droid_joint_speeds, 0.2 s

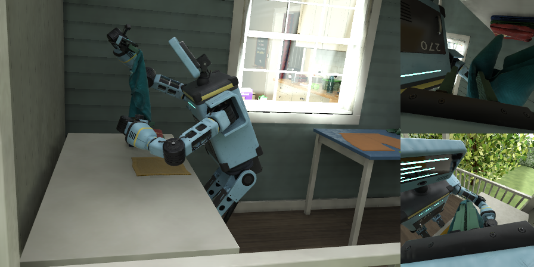R joints 129 12 -37 51 139 -107 -60, 457 -58 1404, -53 78 -32, 72 62 30, 2. L joints 85 31 -59 95 144 -79 -73, 396 19 1044, -64 -76 -13, 77 -64 -1, 42. Torso joints 413. Base. Camera 639 1944 1514, -26 -93 -26, -97 25 8

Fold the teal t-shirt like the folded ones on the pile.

[0.00, 0.00, 0.00, 0.00, 0.00, 0.00, 0.00, 1.00, 0.08, -0.11, -0.13, -0.04, 0.00, 0.13, -0.02, 0.62, -0.001, 0.000, 0.000, 0.00]
